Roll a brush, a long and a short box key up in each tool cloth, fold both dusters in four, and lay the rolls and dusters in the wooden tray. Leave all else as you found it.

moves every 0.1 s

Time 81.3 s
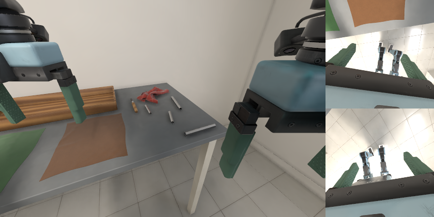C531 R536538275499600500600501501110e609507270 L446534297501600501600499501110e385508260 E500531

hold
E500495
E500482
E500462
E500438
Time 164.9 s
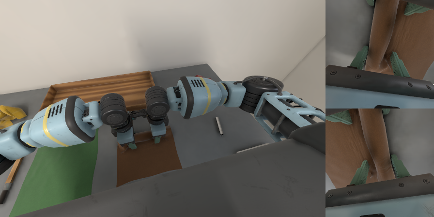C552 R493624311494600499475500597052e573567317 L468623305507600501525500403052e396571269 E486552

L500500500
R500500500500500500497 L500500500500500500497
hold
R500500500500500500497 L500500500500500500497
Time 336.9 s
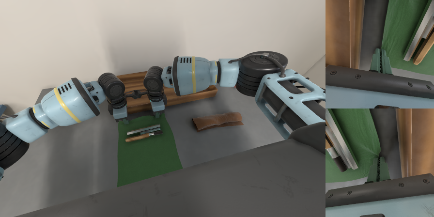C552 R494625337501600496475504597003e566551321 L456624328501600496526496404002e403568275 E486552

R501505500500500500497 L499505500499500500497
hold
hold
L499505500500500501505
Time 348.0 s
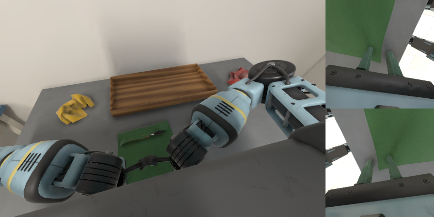C552 R514625277500600504474496596033e576557320 L468625265499600504525504403034e393574264 E486552

hold
R500503500501501501495 L500503500500500500495
hold
R500502501501500500495 L500503502501500500495
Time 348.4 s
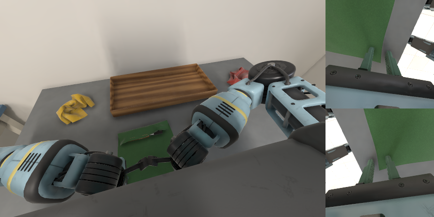C552 R514625276499600504474496597026e576557320 L468625264499600503525504403025e392575265 E486552

hold
R499502503501500500495 L499502503501499500495
hold
R499502503501500501495 L500503501501500500495
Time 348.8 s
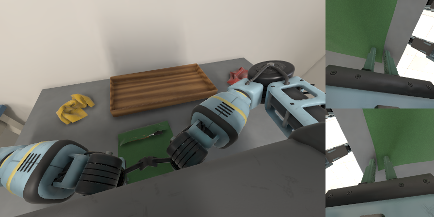C552 R514625277499600505474495597016e575557320 L468625265499600504526504404016e392575265 E486552

hold
R500503501500500500495 L500503500500500500495
hold
R500503501500500500497 L499503500499500500497
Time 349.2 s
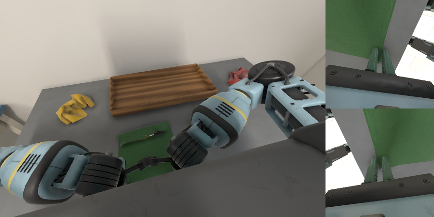C552 R514625277499600505474495597009e575557320 L469625265499600505526505404008e393575265 E486552

hold
R501503500500500500497 L499504500500500500497
hold
R501503500499500499497 L499503499499500501497
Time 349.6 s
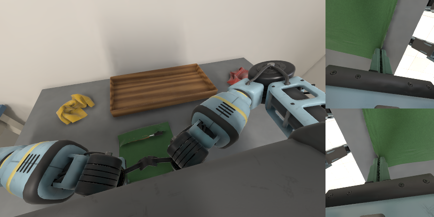C552 R513625277498600505474495596002e576557320 L469625265499600505526505404002e392575264 E486552

hold
hold
L499504499500500500505
hold
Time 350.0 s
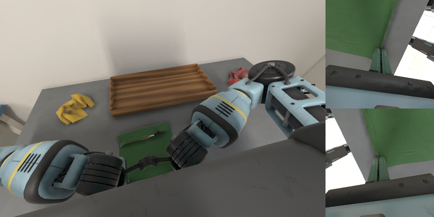C552 R513625277499600504474495596002e576557320 L469625265499600505526505403002e393575265 E486552

R501503500500500500505 L499503499
hold
R502504500
hold
R501503500 L499504499
hold
hold
L499503499
hold
R501504500
hold
R501503500 L499504499
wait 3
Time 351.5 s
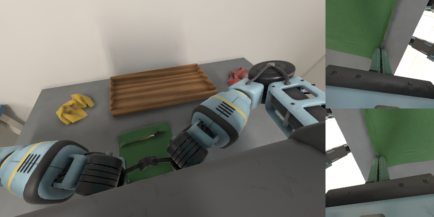C552 R513625277498600505474495596002e576557320 L469625265499600505526505404002e393575265 E486552

R501499501497501498500 L498499500496500500500
R501493502494501497500 L498493501492500499500
R501485504490500497500 L498485503489500498500
R500480506488500497500 L498479505487500498500
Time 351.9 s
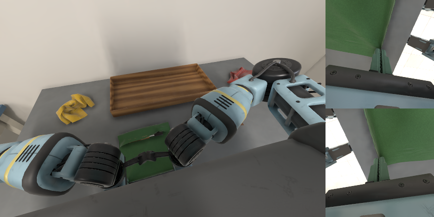C552 R514622277501600496474504597002e578554319 L468621265501600495526495403002e391572264 E486552

R498476509489500497500 L497475508488500498500
R498474512491500497500 L496474511491500498500
R497474514492500497500 L495474514493500498500
R496475516493500498500 L495475516493500499500
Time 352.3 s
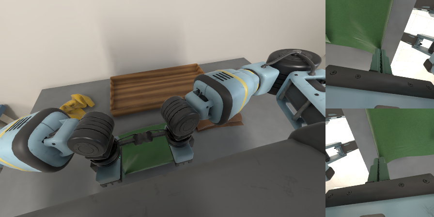C552 R512611282505598481475519595002e581548320 L467610270505598481525480405002e390566266 E486552

R496476518496500498500 L495476519495500500500
R496478520497500499500 L495477521497500500500
R495480523 L493480522
R494482524 L493482524e500484505
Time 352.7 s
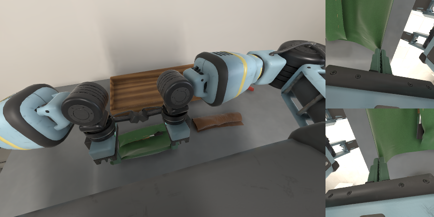C552 R510601291506597476475525594002e582543319 L465599279506597476525475406002e390560268 E486552

R493484526e496488501 L492484526e500477505
R493487528e495489501 L492487527e501477505
R493490529 L492491529e503485505
R493494529 L492495530
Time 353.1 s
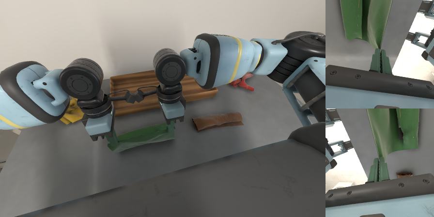C552 R507594303506597476475525594002e581539320 L461593291507597476525475407002e390552270 E486552

R493497530 L492497531
R492500531 L492499531
R492503531 L491503531
R492506530 L491507530
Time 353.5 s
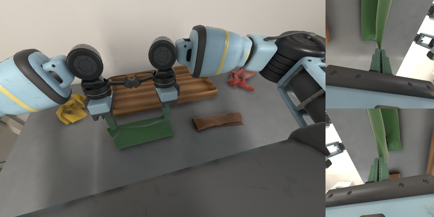C552 R503593316506597476475525594002e577539320 L458592304507597475525475407002e393551273 E486552

R493510529500500499500e486502502 L492511529500500501500
R493514527 L493514528499500500500
R493517526499500499500 L493518526498500500500
R494520524498500499500 L493521524498500500500
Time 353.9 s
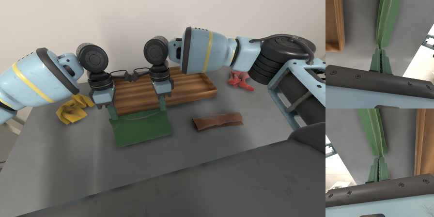C552 R500599328508596474476527593002e570542321 L455597316507596473525472407002e398552276 E486552

R495523521498500500500 L495524521498500500500
R495525518498500500500 L496526519498500500500e513507506
R496527516498500499500 L496528516498500500500e513508505
R497529513498500499500 L496529513498500500500e514511504
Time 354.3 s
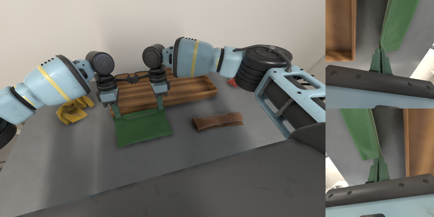C552 R498609336508595470476531592002e563548321 L452608325508595470525469408002e404556278 E486552

R497531509497500499500 L497531509497500499500e513514503
R498530505497500499500 L498530505497500499500e511514503
R500524501 L500525501
R501516499 L501517499
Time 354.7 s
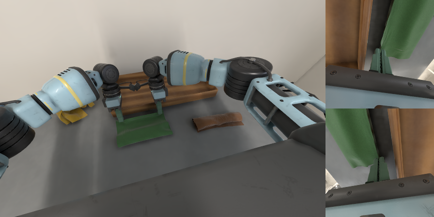C552 R497621339510594467476535591002e559555320 L452620327509593466524465410002e409562279 E486552

R501509499 L501509498
hold
hold
hold
hold
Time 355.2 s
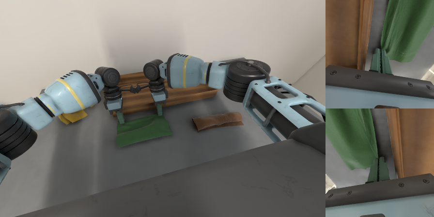C552 R497624339509594467476534591002e558556320 L452623327509594466524465410002e409563279 E486552

R500499500500500500512 L500500500500500500512
hold
R500500500
hold
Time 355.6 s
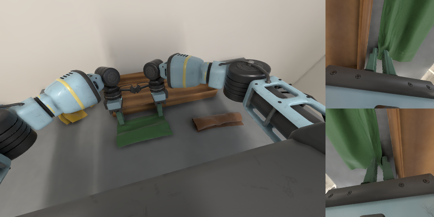C552 R497624339509594467476534591014e558556320 L452623327509594466524465410013e409563279 E486552

hold
hold
R499497500501500500500 L500497501502500501500
R499493501504500501500 L500493501504500502500
R499488501506500502500 L500488502507500502500
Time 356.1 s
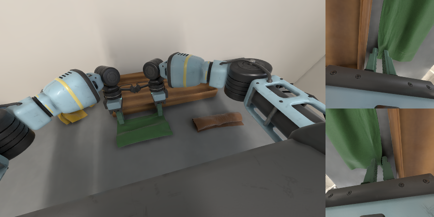C552 R497622339509595470476532592014e560555320 L452621327508595469525468409014e408562279 E486552

R499485501507500503500 L500486502509500502500
R499487501507500502500e510487502 L500487501507500502500
R499491501505500501500 L500491501505500501500
R500496501503500501500 L500495501
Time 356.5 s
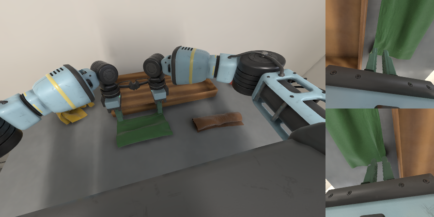C552 R497617339506598479475522594014e564550321 L452616328505598479525479406014e403559278 E486552

hold
hold
L500501500
hold
hold
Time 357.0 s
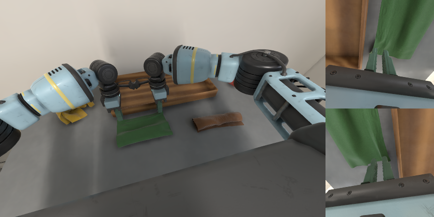C552 R497616339505598480475521595014e565550321 L452615328505598480525479406014e403559277 E486552

R499497494501500501540 L504498495502500500540
R497495487502500503540 L509495490504500499540
R496492480504500505540 L514491484506499498540
R496490475506501505540 L518490480508499498540e486496492
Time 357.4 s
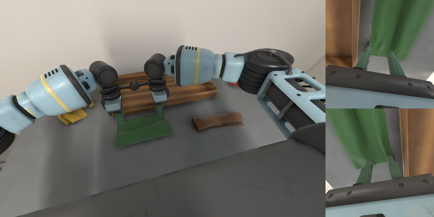C552 R496614334501599483474516595044e568549321 L456613323506599485525484405048e400559275 E486552

R495492473506501505540 L519493478508500498536
R495497471506500504500 L519497477507500498500
R496503470505500503500 L518503476506500500500
R496506472505500502500 L517506477506500501500
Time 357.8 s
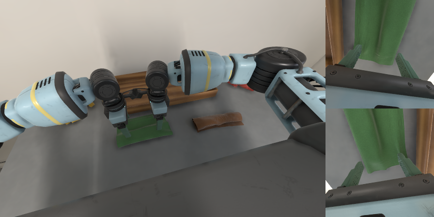C552 R494613322495600493474505596084e573548321 L464612314508600497526495403084e396559273 E486552

R498507477504500501500e499499500 L513506481504500501500
R498505483503500501500 L509504487503500500500
R499502492 L505503493
L502502498500500500500
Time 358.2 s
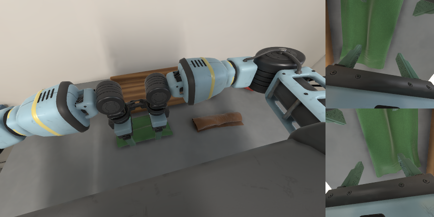C552 R493615314493600498474500597084e573548321 L468614308507600502526501403084e396561272 E486552

R500500500
hold
R500501500
R500505500 L500504500
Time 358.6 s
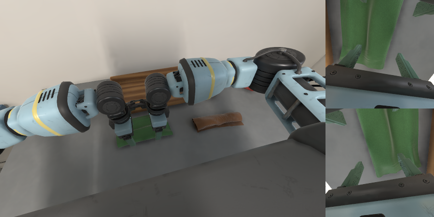C552 R493615314493600498474500597084e573548321 L468614308507600502526500403084e396561272 E486552

R500509501 L499510500
R499515502 L499515501
R499518502 L499518502
R500517501 L500516501
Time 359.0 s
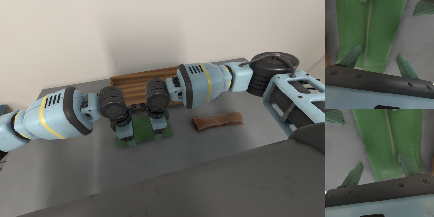C552 R493621315493600498474501597084e572552320 L468620308507600502526500403084e397564272 E486552

R500511501 L500511501
R500506500 L500506501
hold
hold
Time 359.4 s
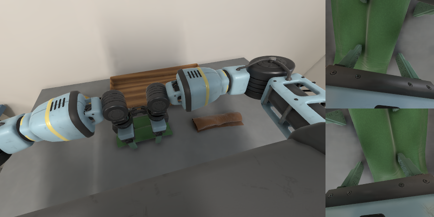C552 R493625315493600498474500597084e572554320 L468624309507600502526500403084e397566271 E486552

hold
R500500501500500500497 L500500499499500500497
hold
L500500500500500500496
R500500500500500500497
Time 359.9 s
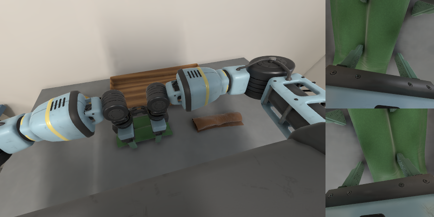C552 R493625315493600498474500597081e572554320 L468623308507600501526500403079e397566271 E486552

L500500500500500500497
R500500500500500500497
L500500500500500500497
R500500500500500500497
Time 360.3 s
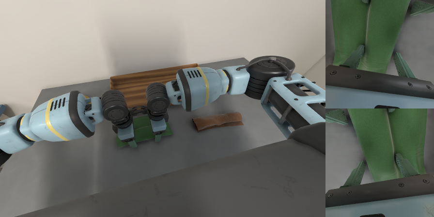C552 R493625315493600498474500597075e572554320 L468624308507600501526500403073e397566272 E486552

L500500500500500500497
R500500500500500500497
L500500500500500500497
R500500500500500500497
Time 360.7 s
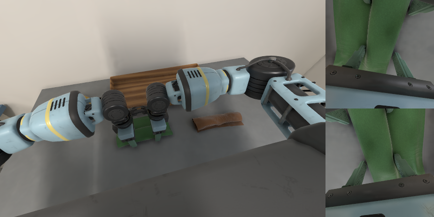C552 R493625315493600498474500597069e572554320 L468624308507600501526500403067e397566272 E486552

L500500500500500500497
R500500500500500500497
L500500500500500500497
R500500500500500500497
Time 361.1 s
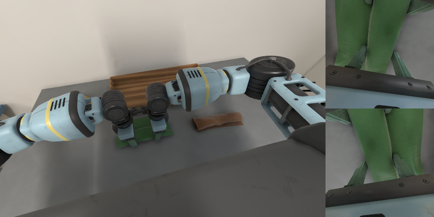C552 R493625315493600498474500597063e572554320 L468624308507600501526500403061e397566272 E486552

L500500500500500500497
R500500499500500500497
L500500500500500500497
R500500500500500500497
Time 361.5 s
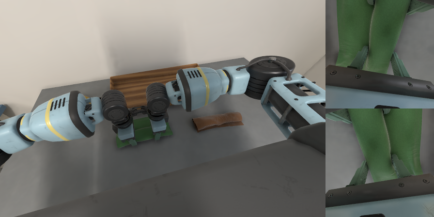C552 R493625315493600498474500597057e572554320 L468624308507600501526500403055e397566272 E486552

L500500500500500500497
R500500500500500500497
L500500500500500500497
R500500500500500500497
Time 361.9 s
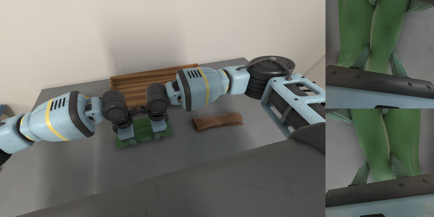C552 R493624315493600498474500597051e572554320 L468624308507600501526500403049e397566272 E486552

L500500500500500500497
hold
hold
hold
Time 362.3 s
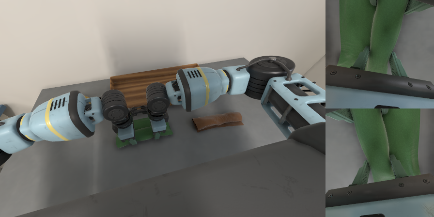C552 R493624315493600498474500597048e572554320 L468623309507600502526500403048e397566272 E486552

R500500500500500500497
R500500500500500500508
R500500500500500500508 L500500500500500500497
L500500500500500500508
